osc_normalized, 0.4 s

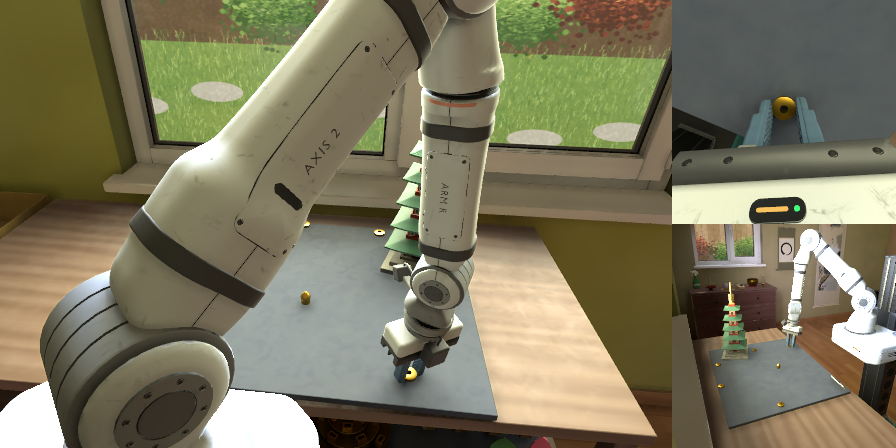R 347 -249 27, 14 8 -99, 52 -86 0, 25. Base. Camera -159 -167 600, 86 7 -51, 10 -99 2

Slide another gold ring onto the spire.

[0.052, -0.003, 0.359, 0.000, 0.000, -0.027, 0.64, 0.000, 0.000, 0.000]
